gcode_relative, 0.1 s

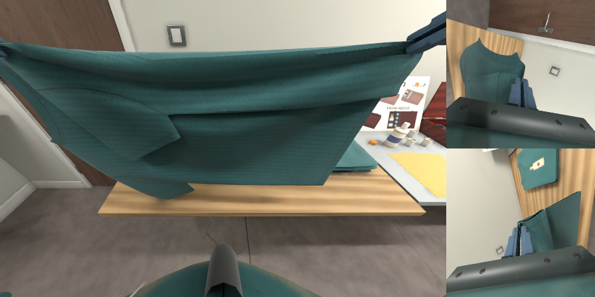R 394 -288 495, 79 0 -61, -61 0 -79, 5. L 389 339 491, 80 1 -60, 60 0 80, 3. Base. Head 0 40. Camera 114 0 525, 77 0 -64, 0 -100 0

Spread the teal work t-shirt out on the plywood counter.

T1 G91 G1 X-8.4 Y0.3 Z8.0 A0.0 B-1.0 C0.0 S6.6
T2 G91 G1 X-8.3 Y0.3 Z8.0 A0.0 B-1.1 C0.0 S0.5
